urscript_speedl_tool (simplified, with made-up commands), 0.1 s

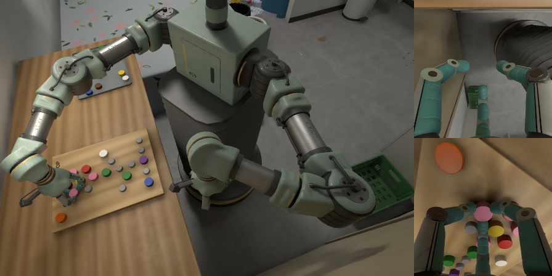R -499 759 257, 0 100 0, -34 0 94, 24, tips 0 -20 145, 18 10 145, -17 10 145. L -19 660 223, -1 100 0, -77 0 64, 48, tips 0 32 146, 28 -16 147, -27 -16 147. Base. Camera 1574, -3 85 53, 100 4 0

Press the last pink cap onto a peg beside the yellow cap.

right: speedl(in_tool([0.005, 0.001, 0.037, 0.00, 0.00, 0.00]), a=5)
right: rq_move(200)
right: set_thumb([0.000, 0.000, 0.000])
right: set_index([0.000, 0.000, 0.000])
right: set_middle([0.000, 0.000, 0.000])
left: speedl(in_tool([-0.003, -0.001, -0.001, 0.00, 0.00, 0.00]), a=5)
left: rq_move(169)
left: set_thumb([0.000, 0.000, 0.000])
left: set_index([0.000, 0.000, 0.000])
left: set_middle([0.000, 0.000, 0.000])
set_base([0.000, 0.000, 0.00])
